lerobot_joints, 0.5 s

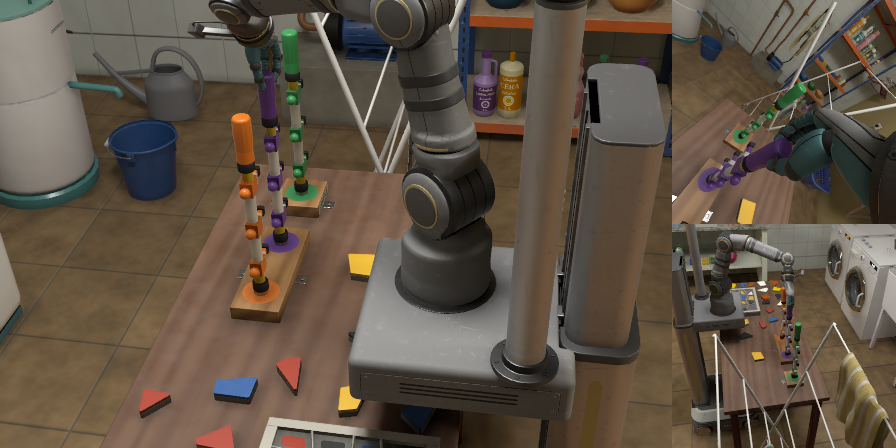R joints 39 7 14 99 -40 68 86, 391 -273 367, 1 0 -100, -15 -99 0, 21, tips 11 23 104, 21 56 105, 4 56 105. Torso joints 588. Base. Camera -20 1079 1069, 18 -79 -58, -98 -19 -4
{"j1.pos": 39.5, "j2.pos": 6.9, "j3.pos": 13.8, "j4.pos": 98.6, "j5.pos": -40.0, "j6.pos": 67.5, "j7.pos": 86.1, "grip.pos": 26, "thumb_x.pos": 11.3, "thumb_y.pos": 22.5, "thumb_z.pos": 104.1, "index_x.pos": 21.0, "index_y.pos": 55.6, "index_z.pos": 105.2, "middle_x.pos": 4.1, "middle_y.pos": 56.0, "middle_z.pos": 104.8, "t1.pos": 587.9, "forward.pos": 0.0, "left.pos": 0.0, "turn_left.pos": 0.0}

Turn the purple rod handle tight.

{"j1.pos": 34.1, "j2.pos": 31.3, "j3.pos": 10.6, "j4.pos": 65.5, "j5.pos": -34.1, "j6.pos": 107.7, "j7.pos": 128.6, "grip.pos": 7, "thumb_x.pos": 15.4, "thumb_y.pos": 53.3, "thumb_z.pos": 91.0, "index_x.pos": 18.3, "index_y.pos": 39.8, "index_z.pos": 100.1, "middle_x.pos": 4.2, "middle_y.pos": 41.1, "middle_z.pos": 98.8, "t1.pos": 589.5, "forward.pos": 0.0, "left.pos": -0.2, "turn_left.pos": 0.0}
